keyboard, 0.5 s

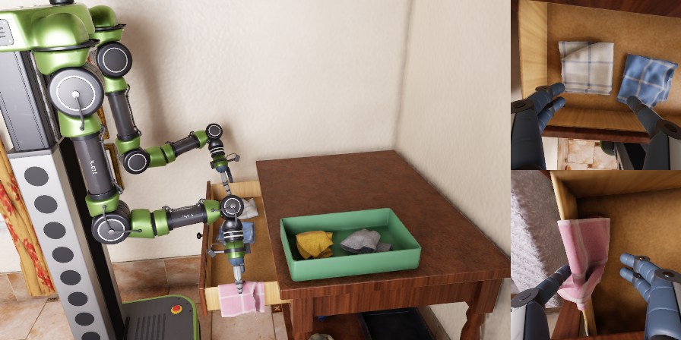R -97 840 949, 3 100 3, -8 -3 100, 69, tips 0 -44 145, 12 43 146, -12 43 146. L -158 780 1466, 21 98 2, 8 0 -100, 90, tips 0 54 146, 12 -53 147, -12 -52 147. Base. Camera 1542, -2 43 90, 100 5 0

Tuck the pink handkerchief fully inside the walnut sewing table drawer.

R> a1 w3
